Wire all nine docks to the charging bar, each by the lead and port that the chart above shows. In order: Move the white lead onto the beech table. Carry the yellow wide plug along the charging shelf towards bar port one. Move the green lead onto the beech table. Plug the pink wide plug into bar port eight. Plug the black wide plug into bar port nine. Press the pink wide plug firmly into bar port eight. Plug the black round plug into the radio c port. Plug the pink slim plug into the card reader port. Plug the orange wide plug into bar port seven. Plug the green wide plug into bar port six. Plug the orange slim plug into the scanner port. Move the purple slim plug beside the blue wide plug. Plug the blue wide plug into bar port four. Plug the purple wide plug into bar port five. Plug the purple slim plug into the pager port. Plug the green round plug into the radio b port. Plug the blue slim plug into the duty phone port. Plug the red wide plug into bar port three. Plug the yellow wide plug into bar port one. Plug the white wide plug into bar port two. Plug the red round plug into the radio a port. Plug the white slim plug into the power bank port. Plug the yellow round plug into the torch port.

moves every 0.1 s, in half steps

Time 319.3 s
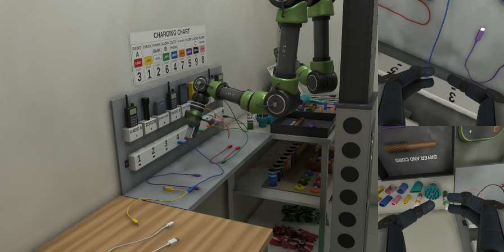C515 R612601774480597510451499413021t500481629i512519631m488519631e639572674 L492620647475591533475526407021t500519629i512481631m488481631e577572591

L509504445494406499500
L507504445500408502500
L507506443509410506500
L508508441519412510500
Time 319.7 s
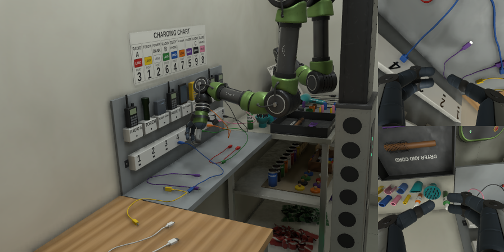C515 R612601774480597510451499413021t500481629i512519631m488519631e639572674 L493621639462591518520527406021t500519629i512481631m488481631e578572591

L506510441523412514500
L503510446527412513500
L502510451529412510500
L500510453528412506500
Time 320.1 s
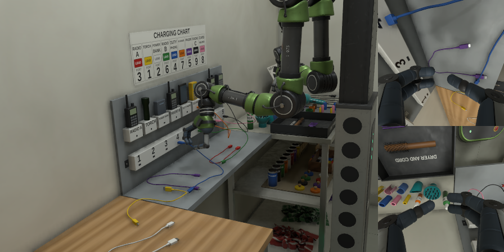C515 R612601774480597510451499413021t500481629i512519631m488519631e639572674 L493623629448585506565544438021t500519629i512481631m488481631e582573588

L501512455527410502500
L499512457526410499500
L499512457525410495500
L498512460525410491500
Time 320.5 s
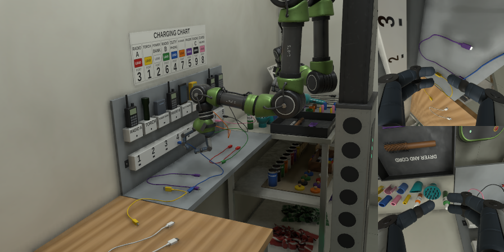C515 R612601774480597510451499413021t500481629i512519631m488519631e639572674 L493625622448585492585549480021t500519629i512481631m488481631e582573588

L498514460524410487500
L495516458523412483500
L495518458520412479500
L493520457519414474500
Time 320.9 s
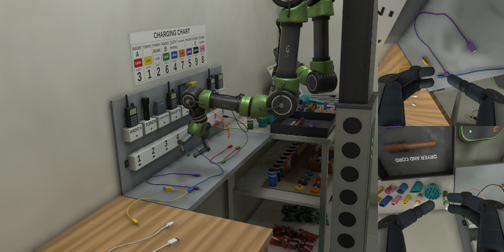C515 R612601774480597510451499413021t500481629i512519631m488519631e639572674 L492629614467592480584539539021t500519629i512481631m488481631e578572589

L494526454518414468500
L491534449518418461500
L491546447517424456500
L491562449515444454500
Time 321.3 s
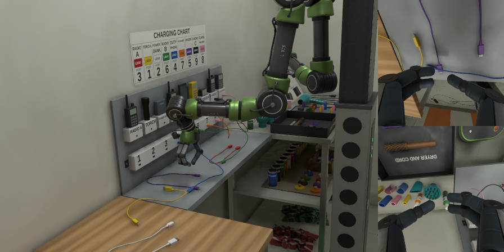C515 R612601774480597510451499413021t500481629i512519631m488519631e639572674 L492634607495598480565518574021t500519629i512481631m488481631e568571590

L493572457512466459500
L497568468509486474500
L500554482505496487500
L503532493
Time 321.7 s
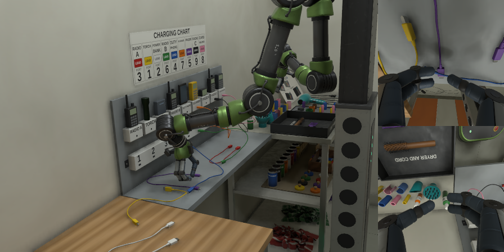C515 R612601774480597510451499413021t500481629i512519631m488519631e639572674 L491647601517598487555502584021t500519629i512481631m488481631e556569589

L502514498
hold
hold
hold
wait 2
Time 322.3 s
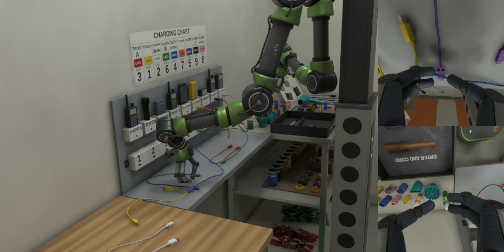C515 R612601774480597510451499413021t500481629i512519631m488519631e639572674 L491648601517598487555502584021t500519629i512481631m488481631e555568589

hold
L502498502
hold
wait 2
L494506501
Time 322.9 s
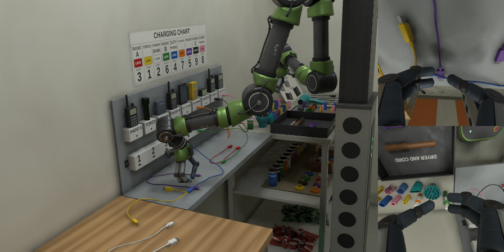C515 R612601774480597510451499413021t500481629i512519631m488519631e639572674 L491648601517598487555502584021t500519629i512481631m488481631e555569589

L488514502500498500500
L482518504
L482520504
L488526502
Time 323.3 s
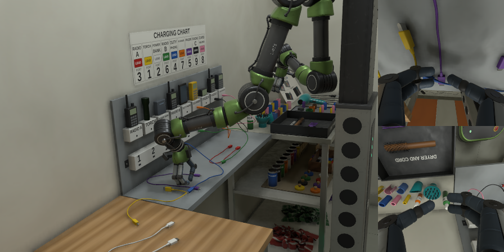C515 R612601774480597510451499413021t500481629i512519631m488519631e639572674 L489651602517598487554502584021t500519629i512481631m488481631e551567589

L494530501
L502526500
L506514499
L513504495
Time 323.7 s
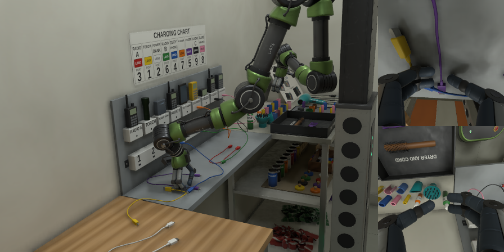C515 R612601774480597510451499413021t500481629i512519631m488519631e639572674 L488655602517598487554502584021t500519629i512481631m488481631e548566589

L522502489
L532502485
L535502482
L534500485
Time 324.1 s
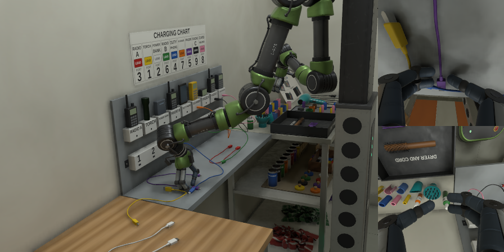C515 R612601774480597510451499413021t500481629i512519631m488519631e639572674 L492655600517598487554502584020t500519629i512482630m488481631e553568589

L530500486t500501501
L520500490
L511502494i500499501
L502506500
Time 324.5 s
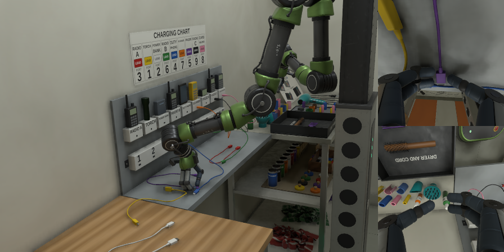C515 R612601774480597510451499413021t500481629i512519631m488519631e639572674 L495655598517598487554502584021t500519629i512482630m488481631e557569588

L498510500
hold
hold
Li500499502
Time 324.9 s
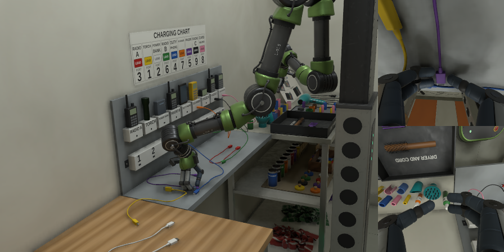C515 R612601774480597510451499413021t500481629i512519631m488519631e639572674 L495655598517598487554502584021t500519629i512482630m488481631e556569588

hold
Lt500501502
hold
Li500499503
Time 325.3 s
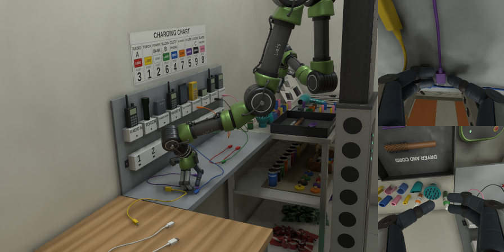C515 R612601774480597510451499413021t500481629i512519631m488519631e639572674 L495655598517598487554501584020t500519629i512482630m488481631e556569588

Lt500497502i500503502m500505500
Lt500496501i500504501
L498508500t500495501i500505501m500505500
Lt500495500i500505500m500505499
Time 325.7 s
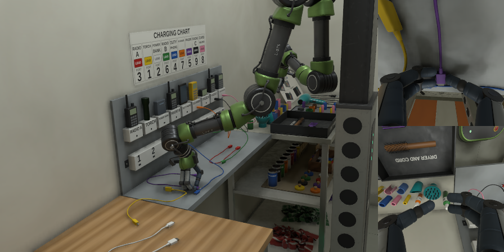C515 R612601774480597510451499413021t500481629i512519631m488519631e639572674 L495655599517598487554501584014t500516629i512485630m488485631e556569588

Lt500501500i500500501m500501499
Lt500498499i500501500m500502499
Lt500495497i500503499m500504498
Lt500493496i500504498m500505497
hold
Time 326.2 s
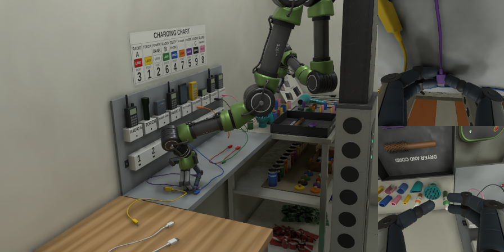C515 R612601774480597510451499413021t500481629i512519631m488519631e639572674 L495655599517598487554502584011t500515628i512485629m488487630e556569588

Lt500494497
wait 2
L498492500500504500500
L496476503500510502500
L492448510496520509500
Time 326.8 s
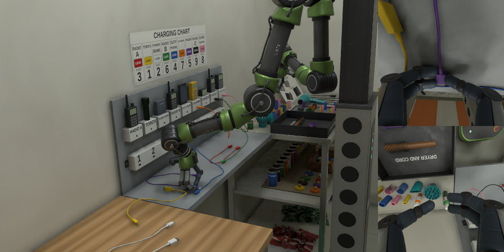C515 R612601774480597510451499413021t500481629i512519631m488519631e639572674 L495654599516598487556502583011t500514627i512485630m488487630e556569588

L489422517492528522500t500498500i500504499m500503499
L487396525489544543500
L486380530486558562500t500498500i500505498m500504498
L485374534484576569500t500496498
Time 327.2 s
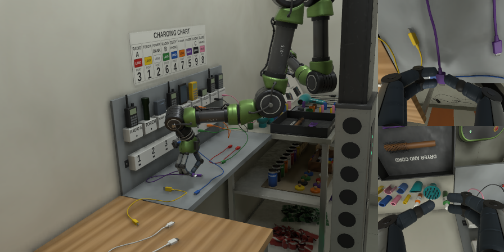C515 R612601774480597511451500413021t500481629i512519631m488519631e639572674 L491639602492598480571520568011t500514628i512485630m488487630e569572589

L485378536483590565500t500495498i500506497m500505498
L485386536477600556500
L485394534473604547500m500506497
L485402534467606540500i500507497
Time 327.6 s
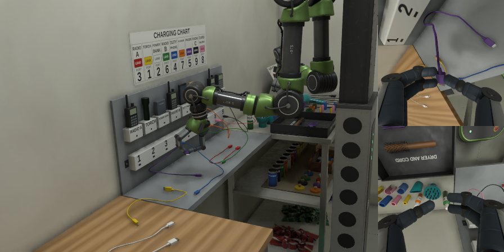C515 R612601774480597510451499413021t500481629i512519631m488519631e639572674 L488621608453587485583550527010t500513628i512485630m488487631e583573587

L487406533462606533500
L491408533454604526500
L491408533449604521500t500497499i500506496m500505497
L492408532444602516500t500498500i500505497
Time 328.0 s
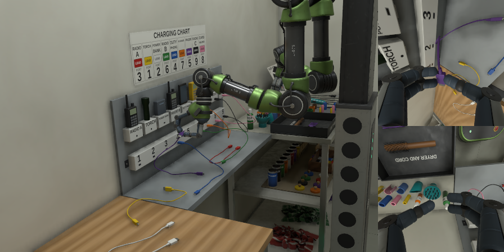C515 R612601774480597510451499413021t500481629i512519631m488519631e639572674 L485603615433574506565562456010t500513628i512486631m488487631e587572585

L493406534439598511500t500497499i500506496
L493404536434596506500t500496499
L494400540429592503500t500495498i500507496m500506497
L495396544428588499500
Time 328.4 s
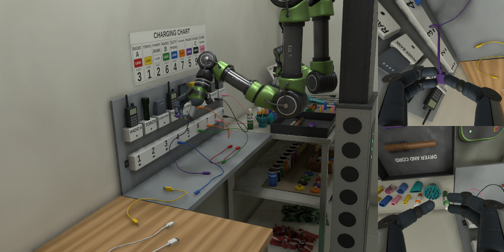C515 R612601774480597510451499413021t500481629i512519631m488519631e639572674 L483588620435574516528543414010t500514628i512486631m488487631e582573587

L500390549429586494500
L508386556434584489500
L516382564444588487500
L530388573460596484500
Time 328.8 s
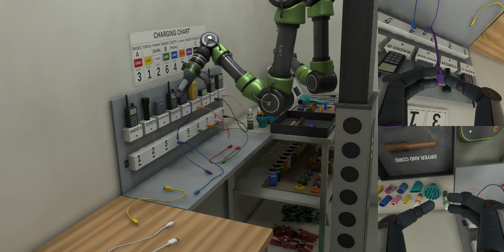C515 R612601774480597510451499413021t500481629i512519631m488519631e639572674 L484567631448584515473501404010t500513628i512486631m488487631e571572596

L544400581471604479500t500497499i500506496m500505497
L561428585479610478500t500496499
L573460585483612477500i500507495
L589502583483608477500
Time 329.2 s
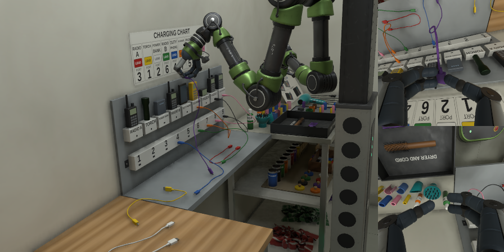C515 R612601774480597510451499413021t500481629i512519631m488519631e639572674 L491554644469592526427495432010t500514629i512486631m488488631e563569605

L596538580481598477500t500495498
L599574571484576483500
L592600560491552486500
L582622548498524488500
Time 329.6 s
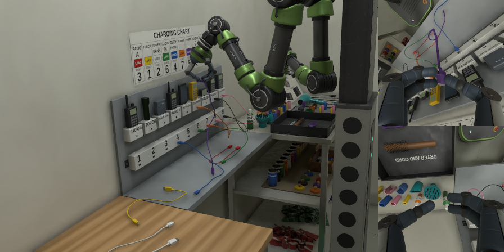C515 R612601774480597510451499413021t500481629i512519631m488519631e639572674 L507561658495597525402500480010t500514629i512486630m488488631e569570603

L570634541501502487500
L554644534503482487500
L541648530505468485500
L525650530507454484500
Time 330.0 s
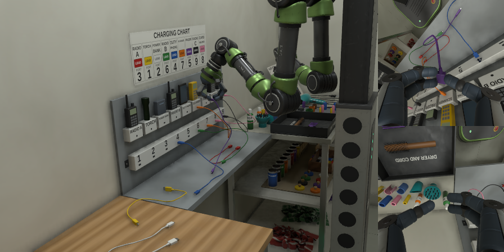C515 R612601774480597510451499413021t500481629i512519631m488519631e639572674 L519584665502597525402507481010t500514629i512486630m488488631e578572593

L507650533507446484500
L485646538507440484500
L462638545507438484500
L443624549507440486500
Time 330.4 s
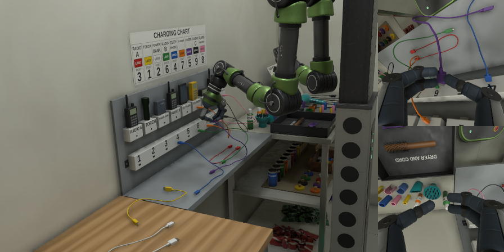C515 R612601774480597510451499413021t500481629i512519631m488519631e639572674 L519609672503596529414517452010t500514629i512486630m488487631e577572595

L429610550508444488500
L426588546507454492500
L433568541505464495500
L447544530504474497500
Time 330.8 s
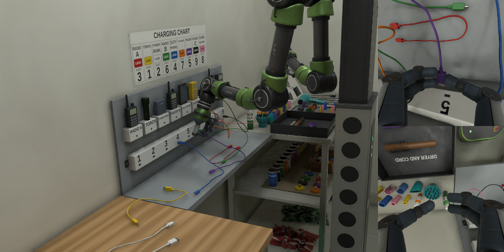C515 R612601774480597510451499413021t500481629i512519631m488519631e639572674 L507628681500594533435525429010t500514629i512486630m488488631e569570606

L463528520502484498500
L480514510502490500500
Lt500497499i500506496
Lt500498500m500504497
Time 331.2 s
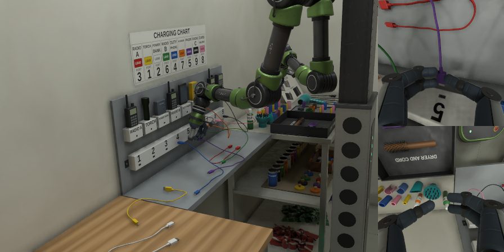C515 R612601774480597510451499413021t500481629i512519631m488519631e639572674 L501633685498594534443527423010t500514629i512486630m488488631e564568611

hold
Li500505496
L500498498i500505497
L492492500504500501500
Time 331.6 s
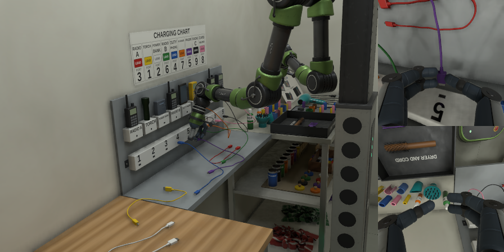C515 R612601774480597510451499413021t500481629i512519631m488519631e639572674 L501633685497594534443527423011t500515630i512486630m488488631e564568611

L482486502509500504500
L478482505511500504500
L480482504509500504500
L484488503
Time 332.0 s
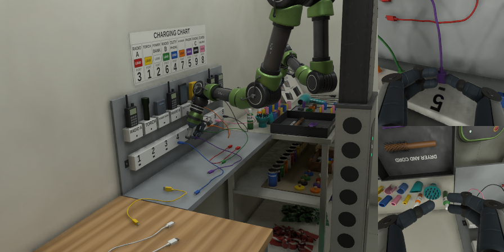C515 R612601774480597510451499413021t500481629i512519631m488519631e639572674 L497631686496592539442530424011t500515630i512486630m488488631e564568610

L490494502
L493500504t500496497m500503498
L495502503
hold
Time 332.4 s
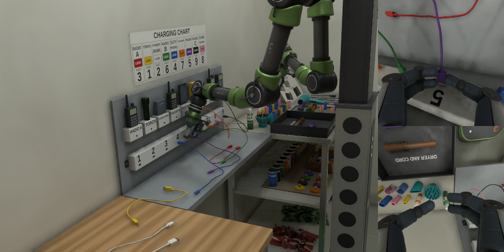C515 R612601774480597510451499413021t500481629i512519631m488519631e639572674 L496631686495592540442530424011t500515629i512486630m488488630e563568611

L498500500t500496499m500503499
Lt500496499i500506497m500502499
Li500506496m500502499
Lt500496498
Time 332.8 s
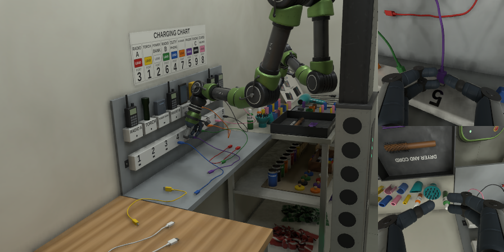C515 R612601774480597510451499413021t500481629i512519631m488519631e639572674 L496631686495592540442530424007t500513628i512486630m488492628e563568611

L500498500502500500500t500495499i500507496m500502500
L500498500505496495500
L502496500510492490500i500508496m500501500
L502496500514488487500
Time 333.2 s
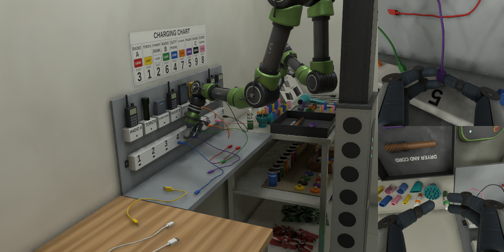C515 R612601774480597510451499413021t500481629i512519631m488519631e639572674 L496630686497590543445534424006t500513629i512486630m488493628e563568611

L502498500514486487500
L500498500511490492500
L500498502t500495498i500510495m500501500
L498498502
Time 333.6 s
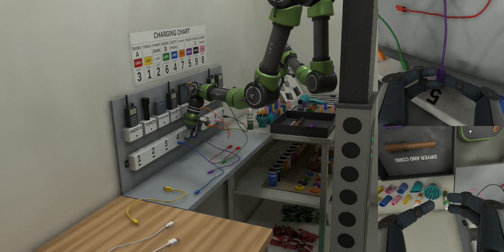C515 R612601774480597510451499413021t500481629i512519631m488519631e639572674 L496630687499588547451541423006t500512629i512486631m488494628e562568610

hold
hold
hold
hold
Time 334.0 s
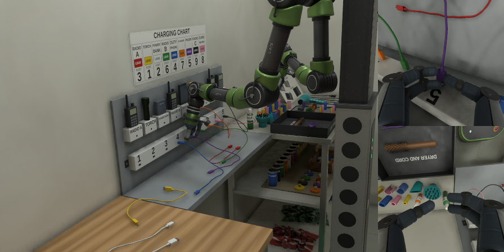C515 R612601774480597510451499413021t500481629i512519631m488519631e639572674 L496630687499588547451541423005t500512629i512486631m488494628e562568610

hold
L500498502500498500500
L500498502500496500500
L500498500
L500496500500496500500
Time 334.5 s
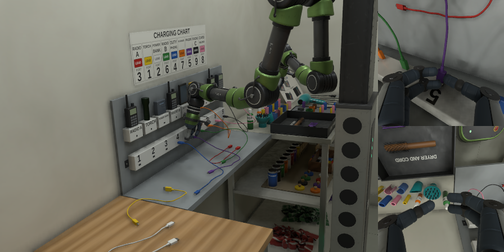C515 R612601774480597510451499413021t500481629i512519631m488519631e639572674 L496630687498588547453541422005t500512629i512486631m488494628e562568610

L498496500
hold
L496498503500498502500
L495498503
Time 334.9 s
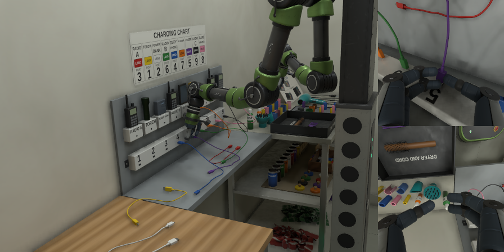C515 R612601774480597510451499413021t500481629i512519631m488519631e639572674 L495630686498588547454541421005t500512629i512486631m488494628e562568610

hold
L496498503502500500500
hold
L499498504
